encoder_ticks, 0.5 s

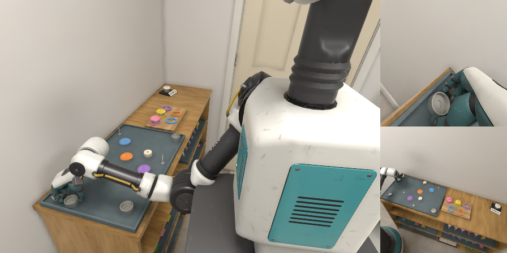R joints 27 -8 84 -1 -71 -11, 587 -151 32, 2 1 -100, 98 21 2, 31, tips 15 15 125, 15 79 126, 6 43 74, -10 40 66, -22 39 60. Torso joints 358. Base. Camera 139 305 650, 9 -85 -52, -99 -13 4
2350,1955,3005,2041,1238,1920,31,15,15,125,15,79,126,6,43,74,-10,40,66,-22,39,60,358,0,0,2048

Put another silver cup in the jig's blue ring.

2350,1955,3005,2041,1238,1920,10,15,22,124,15,70,125,6,43,71,-10,41,63,-21,39,58,358,0,0,2048
